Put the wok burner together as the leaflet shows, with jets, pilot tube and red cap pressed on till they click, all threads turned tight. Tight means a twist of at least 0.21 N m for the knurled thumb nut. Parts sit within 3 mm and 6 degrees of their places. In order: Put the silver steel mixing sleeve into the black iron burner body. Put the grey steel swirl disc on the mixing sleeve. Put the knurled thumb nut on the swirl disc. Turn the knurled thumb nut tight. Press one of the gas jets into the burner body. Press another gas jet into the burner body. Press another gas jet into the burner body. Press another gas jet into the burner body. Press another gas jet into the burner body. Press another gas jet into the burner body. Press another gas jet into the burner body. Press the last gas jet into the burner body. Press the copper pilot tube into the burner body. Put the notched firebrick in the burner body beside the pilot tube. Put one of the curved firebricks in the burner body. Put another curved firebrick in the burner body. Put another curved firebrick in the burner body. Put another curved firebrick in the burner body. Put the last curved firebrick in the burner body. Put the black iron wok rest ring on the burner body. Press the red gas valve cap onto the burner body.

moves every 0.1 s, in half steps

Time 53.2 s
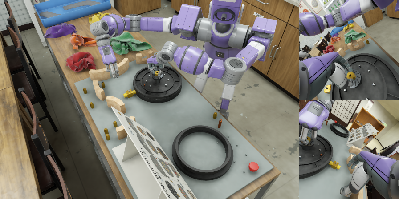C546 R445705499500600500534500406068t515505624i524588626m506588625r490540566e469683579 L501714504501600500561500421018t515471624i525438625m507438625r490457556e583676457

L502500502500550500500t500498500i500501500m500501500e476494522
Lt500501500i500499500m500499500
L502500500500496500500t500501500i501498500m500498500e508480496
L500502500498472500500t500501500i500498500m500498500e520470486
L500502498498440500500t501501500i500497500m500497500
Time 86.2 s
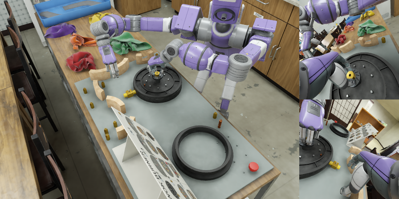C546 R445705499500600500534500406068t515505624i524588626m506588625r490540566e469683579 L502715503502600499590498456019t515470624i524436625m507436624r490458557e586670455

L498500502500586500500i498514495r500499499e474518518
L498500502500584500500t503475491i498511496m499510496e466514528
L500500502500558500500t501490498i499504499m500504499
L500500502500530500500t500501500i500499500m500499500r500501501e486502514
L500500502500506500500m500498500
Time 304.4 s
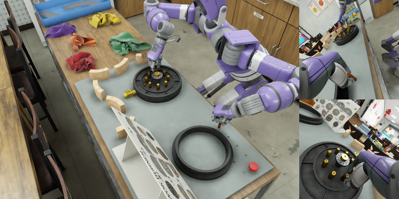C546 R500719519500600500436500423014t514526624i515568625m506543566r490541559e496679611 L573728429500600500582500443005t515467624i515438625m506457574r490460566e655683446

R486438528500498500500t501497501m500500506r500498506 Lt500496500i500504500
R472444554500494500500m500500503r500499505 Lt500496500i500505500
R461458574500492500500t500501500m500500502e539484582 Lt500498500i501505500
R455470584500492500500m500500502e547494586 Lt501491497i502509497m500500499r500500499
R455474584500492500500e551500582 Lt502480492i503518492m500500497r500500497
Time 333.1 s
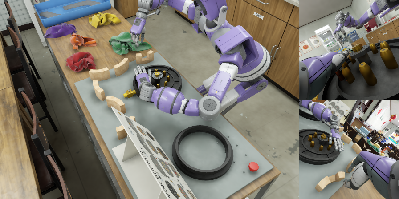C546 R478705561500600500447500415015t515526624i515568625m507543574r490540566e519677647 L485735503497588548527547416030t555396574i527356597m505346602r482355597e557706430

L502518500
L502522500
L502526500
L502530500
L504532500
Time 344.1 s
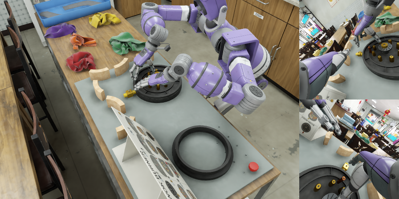C546 R484709495500600500413500451096t515488623i523602625m506606625r490541566e493670582 L502699451500600500594500465030t555396574i527356597m505346602r482355597e589677416

Lt511508504i500505505m500503502r500502502
Lt523532520i499516515m501513511r501520515
Lt515563538i498524520m501525518r504572519
Lt481586546i497531521m502538520r507599486
Lt442588532m501535513r506579457
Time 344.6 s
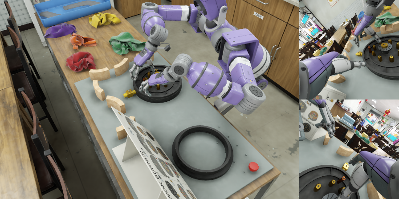C546 R484709495500600500413500451096t515488623i523602625m506606625r490541566e493670582 L502699451500600500594500465070t565466618i524384620m506378623r488442607e589677416

Lt444560514i499515508r504537450
Lt464532499
Lt486512497
Lr500500497
hold
Lt499500500
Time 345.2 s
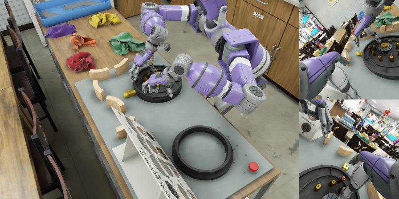C546 R484709495500600500413500451096t515488623i523602625m506606625r490541566e493670582 L502699451500600500594500465096t515513623i524396625m506393625r490460566e589677416

hold
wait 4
R498488512500496500500t500507501i500499500m500497500
R496478528500490500500t500513501i500493500m500492500
R492480546500480500500t499516501i501491500m500488500e501492562
R492488558500470500500t499513500m500488500
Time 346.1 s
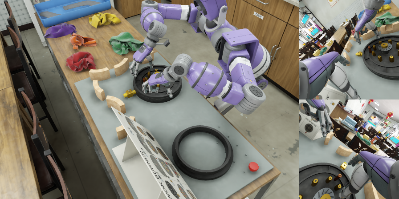C546 R483706501500600500417500444082t515500624i523595626m506599625r490541566e493668589 L502699451500600500594500465096t515512623i524396625m506393625r490460566e589677416

R491496564500466500500t500513500i500492499m500488500
R491502564500468500500t500514500i500490500m500488500
R489502564500468500500t500508500i500489500m500488500
R491504564500466498500t500505500i500489500m500488500
R491504564500468498500t500503500i500490500m500495500
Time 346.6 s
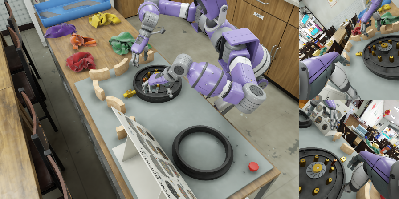C546 R481705517499600500436500423052t515515624i524582626m506582625r490541566e496673612 L502699451500600500594500465096t515512623i524396625m506393625r490460566e589676416

R489506564500468500500i500495500m500495500
R489506562500468500500t500503500i500497500m500497500
R491506564502466500500t500501500i500498500m500498500
R491508564502466500500t501507499i500495499m500496499r500500499
R491508562500468500500t500501500i500498500m500499500r500500501
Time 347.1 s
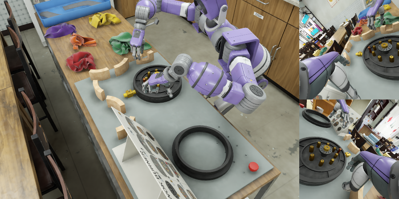C546 R478707534499600500463500407042t515518624i524574626m506575625r490541566e503678628 L502699451500600500594500465096t515512623i524396625m506393625r490460566e589676416

R489512564500468500500i500501500
R489512562500466500500r500500501e524508534
R492516556502470498500e520506528
R494518550502474500500
R496518534500482500500
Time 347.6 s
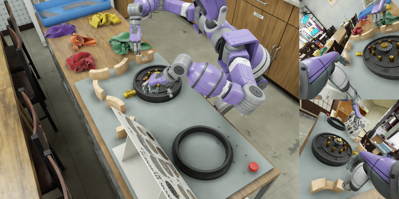C546 R475711551500600500492500400040t515519624i524574626m506574625r490541566e510682638 L502699451500600500594500465096t515512623i524396625m506393625r490460566e589677416

R496516520500492500500
R498514510502498500500
R498510504
R500506502
hold
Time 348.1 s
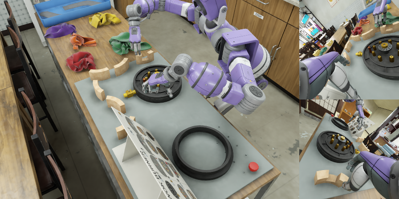C546 R475714555500600500498500400040t515519624i524574626m506574625r490541566e511683639 L502699451500600500594500465096t515512623i524396625m506393625r490460566e589677416

hold
hold
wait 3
R500512498500498500500
R502524498
R502536500500498500500
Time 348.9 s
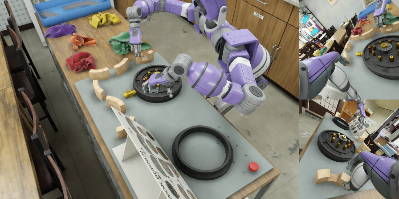C546 R475718555500600500499500400040t515519624i524574626m506574625r490541566e511684639 L502699451500600500594500465096t515512623i524396625m506393625r490460566e589677416

R500540500t500503500i500497500m500497500
R500534500t500509500i500491500m500492500
R500524500t500512500i500488500m500488500
R500514500t500511500i500488500m500489500
Rt500504499i500497499m500498499r500500499
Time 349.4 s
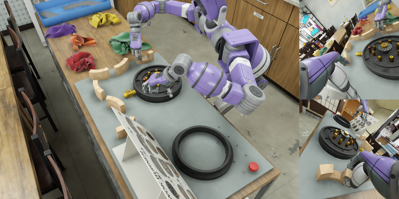C546 R475724555500600500499500400022t515527625i524564626m506564626r490541566e512687640 L502699451500600500594500465096t515512623i524396625m506393625r490460566e589677416

Rt502519493i498492496m500493496r500500497
Rt504535484i497485493m499486492
Rt505540480i497480492m499482491r500500497
Rt505538481r500500497
Rt505539481i497478492m499480491
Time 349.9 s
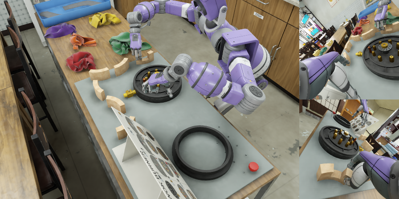C546 R475725555500600500499500400019t515531623i524565625m506565624r490541563e512687640 L502699451500600500594500465096t515512623i524396625m506393625r490460566e589677416

Rr500500497
Rr500500497
hold
Rt505539480r500501497
hold
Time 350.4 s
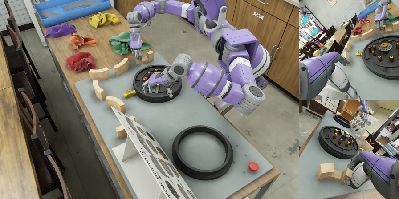C546 R475725555500600500499500400019t515530624i523564625m505564625r490541558e512687640 L502699451500600500594500465096t515512623i524396625m506393625r490460566e589677416

R500496500
R500482500r500501499
R500462500500502500500
R500444498500512500500e498472500
R500434496500524500500
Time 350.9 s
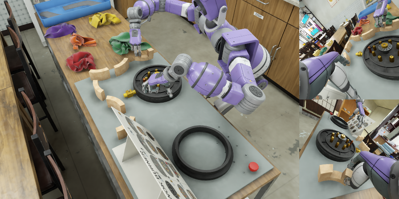C546 R475716554500600500493500400019t515530624i523565625m505564625r490542556e512684639 L502699451500600500594500465096t515512623i524396625m506393625r490460566e589677416

R500428492500532500500
R502432488500534498500
R500438480500536498500
R498444470500536500500
R498460456500536500500
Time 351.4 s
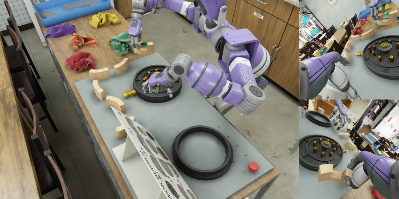C546 R475699549500600500461500408019t515530624i523564625m505564625r490542556e509676637 L502699451500600500594500465096t515512623i524396625m506393625r490460566e589677416

R498478444500536500500e472474462
R501490436500536500500e468474452
R501496434500536500500e468476448
R499498436498536500500
R499498436498536500500
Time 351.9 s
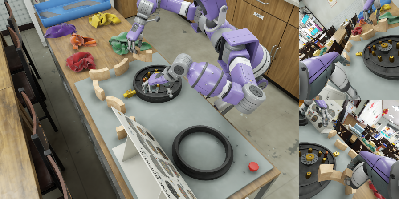C546 R475697532500600500433500426019t515530624i523565625m505564625r490542556e501670623 L502699451500600500594500465096t515512623i524396625m506393625r490460566e589677416

R499500436500536500500
R499498434500536500500t504539481r500501499
R501498434500536500500 L500500500
R501498438498536500500e483478422
R499500438498536500500e489478416
